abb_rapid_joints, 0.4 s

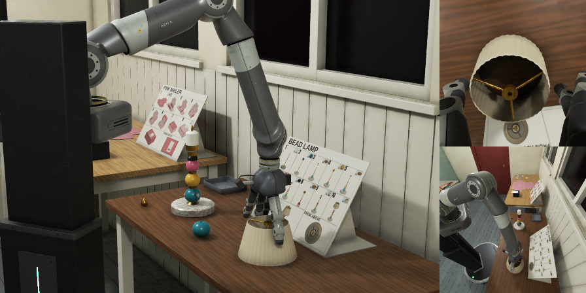R joints 43 61 -12 103 26 23 -124, 366 -406 86, 0 0 -100, 78 63 0, 152, tips 0 -90 176, 30 113 167, 0 86 178, -30 112 167. Torso joints 904. Base. Camera -1378 -1000 749, 90 38 -23, 39 -92 0
MoveAbsJ [43.2,61.2,-11.6,102.6,26.4,22.8,-124.4], vmax, fine, tool0;
g_MoveTo 152.3;
Set_thumb [0.0,-90.0,176.1];
Set_index [30.3,112.6,167.1];
Set_middle [0.0,86.2,178.2];
Set_ring [-30.3,112.2,166.7];
Set_torso [904.3];
Set_base [0.0,0.0,0.0];

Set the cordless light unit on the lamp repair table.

MoveAbsJ [42.0,56.5,-13.1,105.3,24.4,25.3,-123.7], vmax, fine, tool0;
g_MoveTo 150.5;
Set_thumb [0.0,-87.0,176.2];
Set_index [30.3,121.9,159.1];
Set_middle [0.0,84.4,178.2];
Set_ring [-30.3,123.9,157.6];
